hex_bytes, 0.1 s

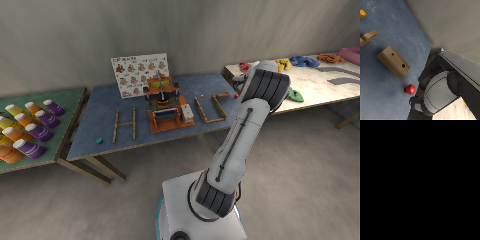R 454 583 774, 32 94 9, -24 -1 97, 29, tips 21 31 177, 21 102 178, 9 61 106, -14 57 94, -30 55 85. Base. Head -15 50. Camera 658, 0 77 64, 100 0 0

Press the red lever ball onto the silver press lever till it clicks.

7FA800804800800800C80800800800800800800800800800800800800800800800800800800800800
